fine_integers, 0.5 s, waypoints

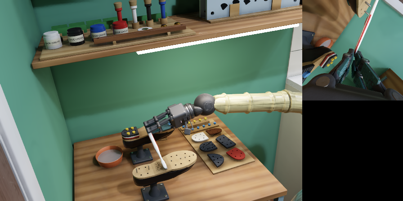R 675 272 205, 5 97 -22, -37 23 90, 7. Base. Camera -201 464 792, 86 -20 -46, -28 -96 -10
67526,27219,20534,-3815,22284,17574,663,0,0,0

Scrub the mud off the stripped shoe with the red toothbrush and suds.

68942,27142,20458,-4007,22231,17509,0,12,0,2
